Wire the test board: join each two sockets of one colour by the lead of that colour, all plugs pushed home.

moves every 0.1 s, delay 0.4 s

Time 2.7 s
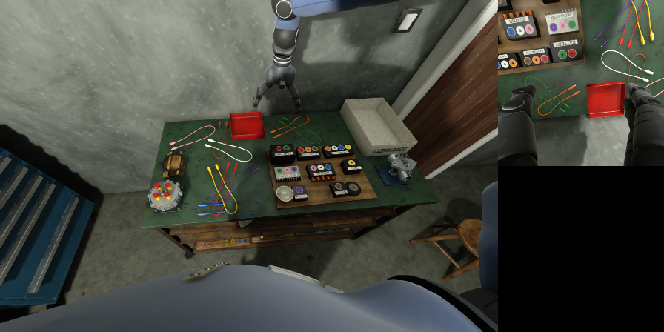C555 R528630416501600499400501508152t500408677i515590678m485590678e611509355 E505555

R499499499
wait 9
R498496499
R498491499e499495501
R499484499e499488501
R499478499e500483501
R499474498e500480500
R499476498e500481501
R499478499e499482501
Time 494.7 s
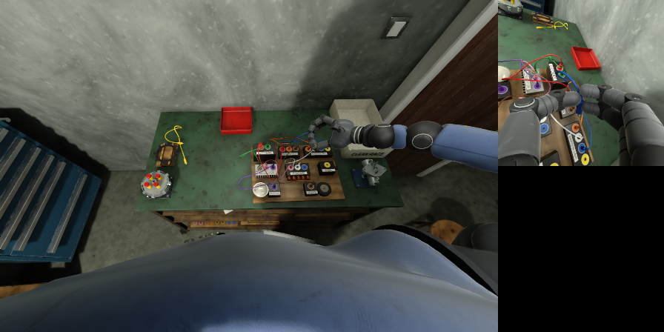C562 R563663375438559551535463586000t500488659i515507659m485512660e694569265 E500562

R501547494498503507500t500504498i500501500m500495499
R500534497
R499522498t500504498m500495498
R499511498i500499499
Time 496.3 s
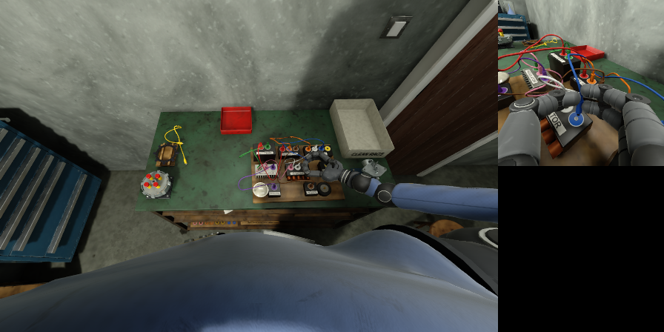C562 R567706366428534560563497578000t500488659i515508659m485512661e687593269 E500562

R498502499
R498502499t500508495i500496497m500492496
R499502499t500509494i500495497
R501503498t500510494i500494497m500490495
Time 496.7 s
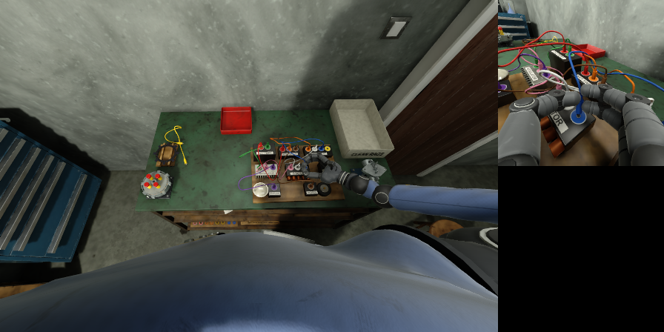C562 R566709366428534560563497578000t500488659i515508659m485512661e686595271 E500562

R503503496
R504503495t500508495i500496498m500492496
R504503494t500506497i500499499m500494498
R503503495t500504498i500501500m500495498
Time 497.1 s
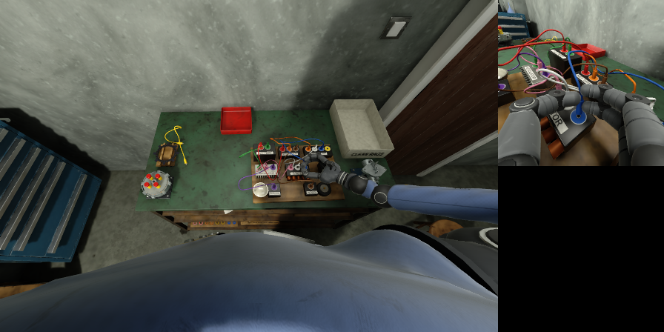C562 R566710366428534560563497578000t500488659i515508659m485512661e686596271 E500562

Ri500500499
hold
Rt500506496i500498499m500494497
R501502498
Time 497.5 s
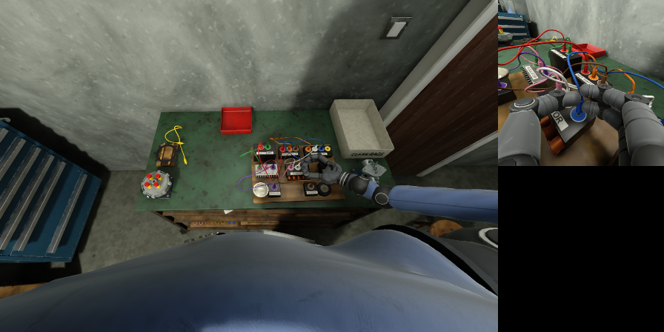C562 R567710365428534560563497578000t500488659i515507659m485512661e687595270 E500562

hold
Rt500507495i500497499m500493496
R501501498502500504500t500508495m500492496
R501500498503500507500
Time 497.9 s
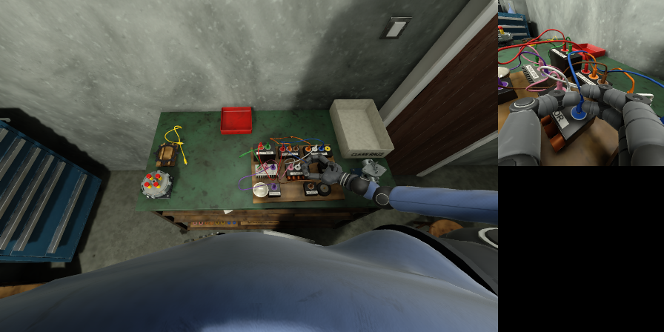C562 R568710365428534560563497578000t500488660i515508658m485512661e686595270 E500562

R501502498502500505500i500496499
R500504498t500509494i500496498m500491495
R500506498
R500508498
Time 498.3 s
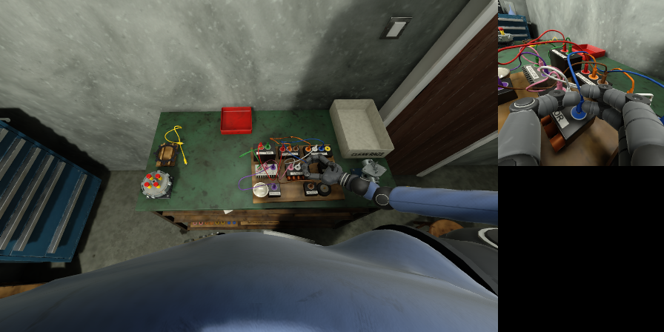C562 R568710365427532560563498578000t500488659i515508658m485512661e686596270 E500562

R500510498t500510494i500495498m500490495
R500509499
Rt500511493i500495498m500489495
R500509499
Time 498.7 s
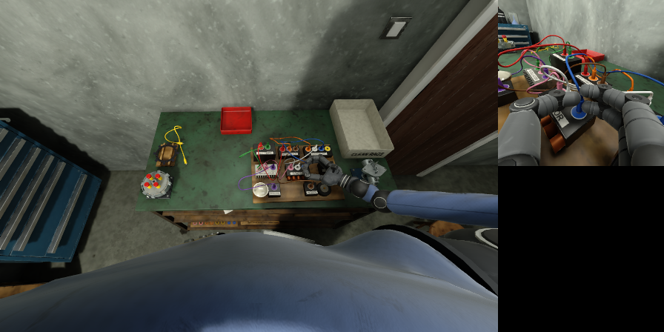C562 R568710365425527561563500578000t500488659i515507658m485512661e685598270 E500562

hold
Rt500512492i500494497m500488494
hold
Rt500513492m500487494
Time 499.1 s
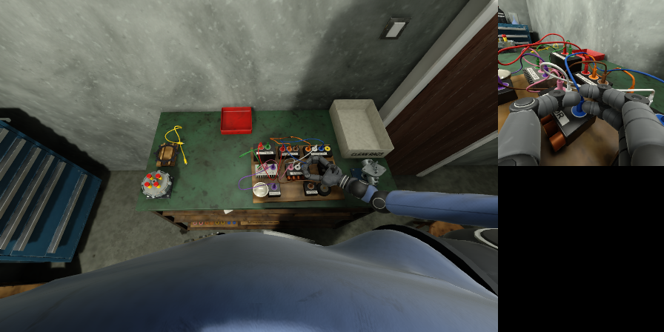C562 R568711365425527561563500578000t500488659i515506658m485512661e685600271 E500562

R500508499
R499504499t500514491i500493496m500486493
R499501499
R498500499t500509494i500498499m500491495
Rt500498498i500507501m500500498
Rt500491499i500513502m500507499
Rt500490500i500514503m500508500
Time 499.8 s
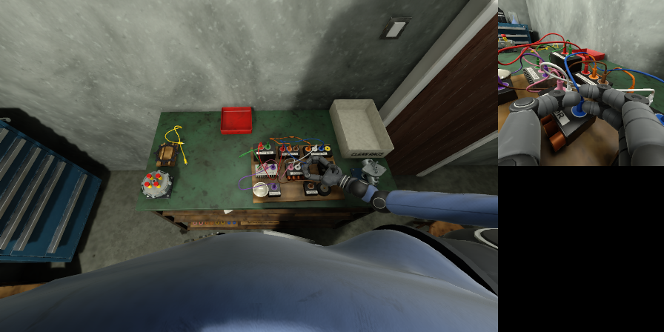C562 R568711365426527561563500577000t500488659i515506658m485513661e685599271 E500562

Rt500491501m500508500
Rt500497501i500504501m500503500
hold
Rt500501500
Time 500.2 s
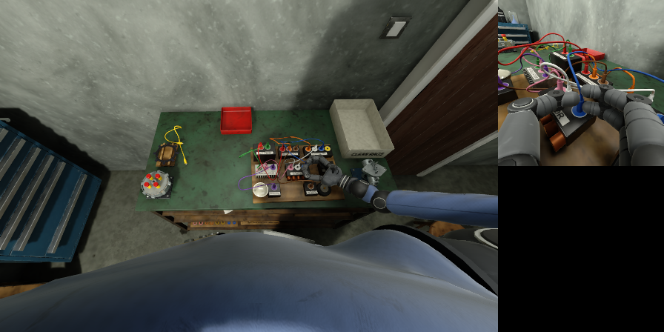C562 R568711364426528561563500578005t500485658i515511658m485514660e685599270 E500562

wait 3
R504485496t500498500i500501500m500501500
R507469492501500499500
R503454493507497492500t500499500e515463487
R495444496513493483500e516456486
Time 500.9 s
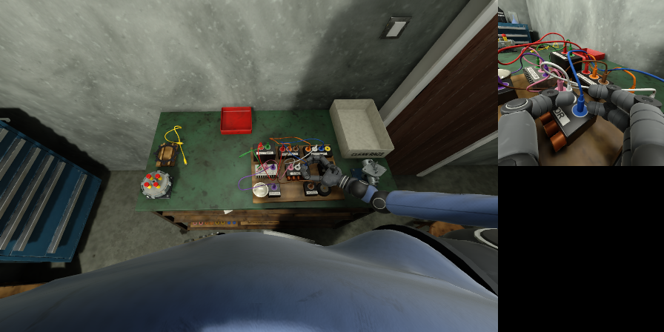C562 R568712364425527561563500578020t500478659i515520660m485520660e685599270 E500562

R487443499516491478500e513459487
R481444501518489475500
R477447502519487474500
R473450502519485473500
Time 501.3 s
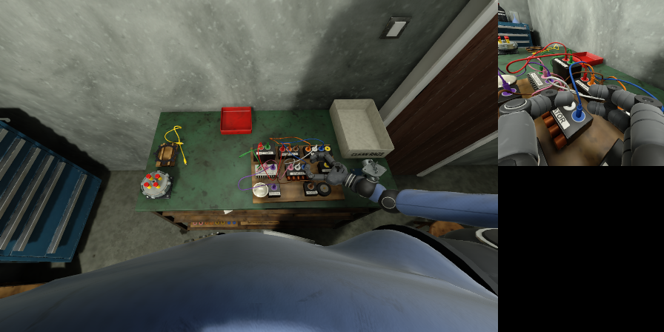C562 R570699362426528561562493578022t500477659i515521660m485521660e689589265 E500562

R467459502519484472500
R460466503520482472500
R455473504520480471500
R454482504519480472500e490510539
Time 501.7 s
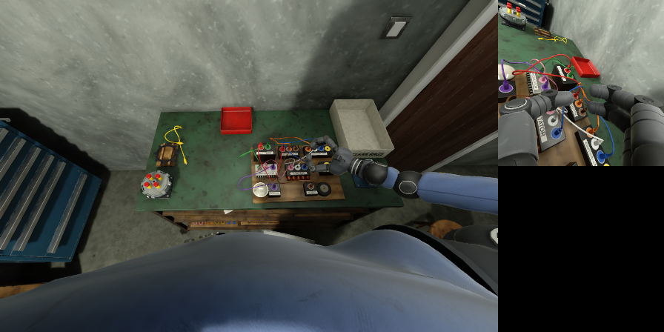C562 R563675362429539559538451579022t500477659i515521661m485521660e694574261 E500562

R452489504519478472500
R453493504518477472500
R452496503518475472500
R454498503517474473500e469509565
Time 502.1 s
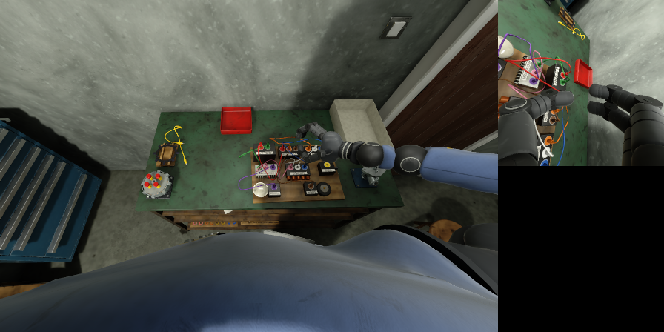C562 R549662364433550555497424565022t500477659i515521661m485521660e692574268 E500562

R456498503516474474500e464503568
R460498503514476476500e462498565
R460498503513475477500
R460498503513474478500e454497560
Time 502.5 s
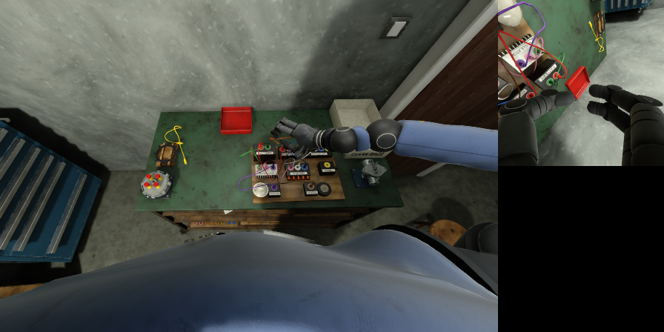C562 R527658365440563549440424525022t500477659i515521661m485521660e683581293 E500562

R461498502512473478500e449492559
R462498502511473479500
R461498502510472479500
R459498502510470479500
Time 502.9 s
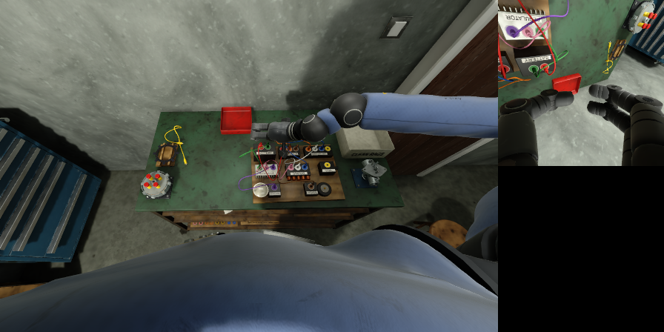C562 R509658367447573543415451479022t500477659i515521661m485521660e665582323 E500562

R457498503510468479500e433475547
R456498503510467479500e433473543
R455498503509465480500e431473536
R455498503508464481500e434472530
